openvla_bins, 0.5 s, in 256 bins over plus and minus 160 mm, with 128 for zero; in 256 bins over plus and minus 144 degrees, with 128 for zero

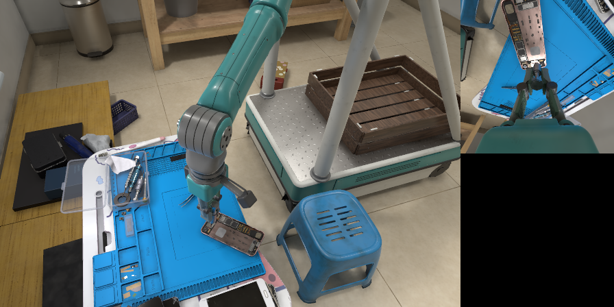R -43 123 703, -1 69 73, -57 59 -57, 14. Camera 673, 1 -69 -72

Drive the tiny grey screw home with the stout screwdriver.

128 128 128 128 164 166 13
